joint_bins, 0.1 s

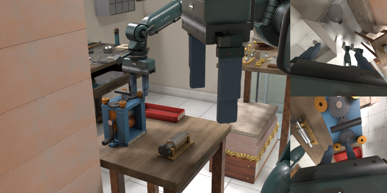R joints 111 59 -126 94 -80 71 164, 476 -360 161, 1 0 -100, 72 -69 1, 38. L joints -27 132 34 84 126 -93 17, 455 382 414, 0 0 -100, 0 -100 0, 110. Torso joints 418. Base. Camera 577 769 561, -10 -93 -35, -99 12 -4

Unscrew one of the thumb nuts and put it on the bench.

128 127 128 128 128 128 129 88 128 128 128 128 128 128 128 255 128 128 128 128
